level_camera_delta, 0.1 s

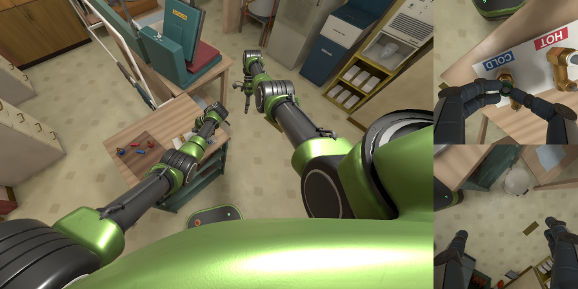R 164 753 649, -1 100 10, -3 -10 99, 126, tips 0 -75 146, 12 74 147, -12 74 147. L -75 846 475, -5 100 3, -100 -5 1, 11, tips 0 15 129, 12 -14 131, -12 -14 131. Base. Camera 919, 0 90 44, 100 0 0

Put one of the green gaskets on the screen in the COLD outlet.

R500500500 L500506500500500500489t500496498i500503499m500503499 B500500500
